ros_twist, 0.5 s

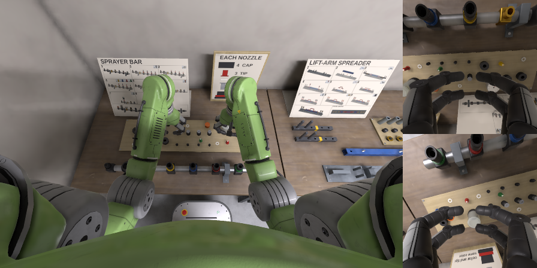R 433 -115 165, 0 0 -100, 24 97 0, 18, tips 18 -17 131, 18 17 131, -18 17 131, -18 -17 131. L 438 127 166, -1 0 -100, 9 100 0, 18, tips 18 17 130, 18 -17 131, -18 -17 131, -18 17 131. Base. Head 0 63. Camera 95 0 805, 45 0 -89, 0 -100 0

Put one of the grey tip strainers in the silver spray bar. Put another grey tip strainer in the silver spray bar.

right_twist: {linear: {x: 0.118, y: 0.086, z: -0.154}, angular: {x: 0.00, y: 0.00, z: -1.27}}
right_gripper: {position: 0.018}
right_thumb: {thumb_x: 0.000, thumb_y: 0.000, thumb_z: 0.000}
right_index: {index_x: 0.000, index_y: 0.000, index_z: 0.000}
right_middle: {middle_x: 0.000, middle_y: 0.000, middle_z: 0.000}
right_ring: {ring_x: 0.000, ring_y: 0.000, ring_z: 0.000}
left_twist: {linear: {x: 0.126, y: -0.015, z: -0.153}, angular: {x: 0.00, y: 0.01, z: -0.44}}
left_gripper: {position: 0.018}
left_thumb: {thumb_x: 0.000, thumb_y: 0.000, thumb_z: 0.000}
left_index: {index_x: 0.000, index_y: 0.000, index_z: 0.000}
left_middle: {middle_x: 0.000, middle_y: 0.000, middle_z: 0.000}
left_ring: {ring_x: 0.000, ring_y: 0.000, ring_z: 0.000}
cmd_vel: {linear: {x: 0.000, y: 0.000}, angular: {z: 0.000}}
head: {pan: 0.00, tilt: 0.00}
